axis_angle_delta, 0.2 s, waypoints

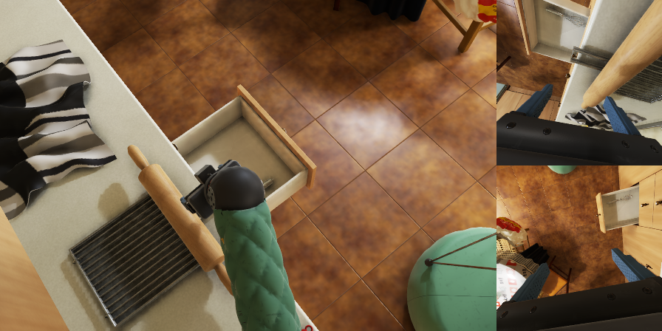R 894 27 1023, 0 0 -100, 0 100 0, 110. L 643 643 642, 55 6 -83, -9 100 1, 90. Camera 295 730 1485, 36 -20 -91, -61 -79 -6

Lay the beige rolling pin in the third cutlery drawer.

right position: 0.0 0.0 0.0; rotation: 0.49 -0.84 -0.21 0.1
left position: -2.6 4.5 1.2; rotation: -0.13 0.76 -0.64 5.4
